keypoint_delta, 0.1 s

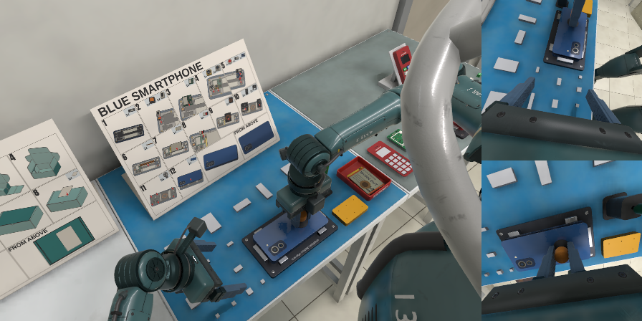R 91 675 420, 0 100 0, 82 0 58, 23. L -77 658 301, 52 76 37, 58 0 -81, 100. Base. Camera 1525, -5 75 66, 100 7 0

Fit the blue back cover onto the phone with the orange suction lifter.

R500502500518501514481501487 L500500500500500500500500500 B500500500
